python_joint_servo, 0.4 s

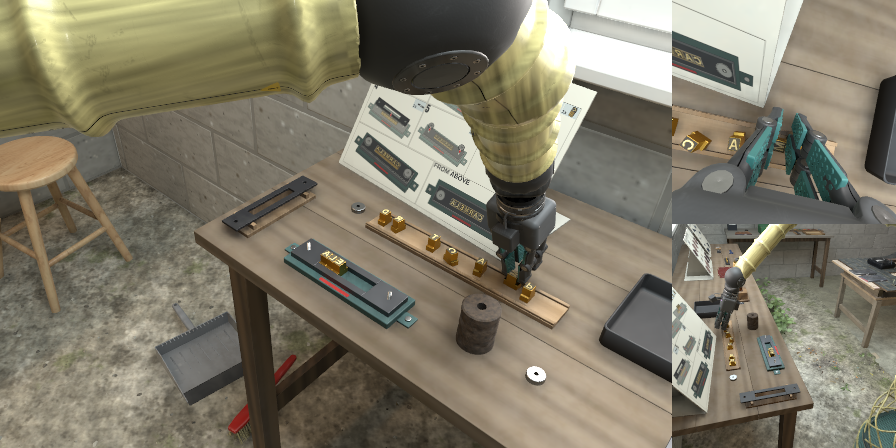R joints 107 47 30 78 103 31 -149, 879 -542 806, 34 -4 -94, -10 -100 1, 15. Torso joints 705. Base. Camera 150 -764 1416, 62 50 -61, 63 -77 0
arm.servo_j([1.864, 0.821, 0.531, 1.357, 1.798, 0.536, -2.605])
arm.gripper.move(0.015)
torso.move(0.705)
base.move(0.000, 0.000, 0.000)

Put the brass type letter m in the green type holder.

arm.servo_j([1.869, 0.822, 0.530, 1.360, 1.797, 0.539, -2.604])
arm.gripper.move(0.000)
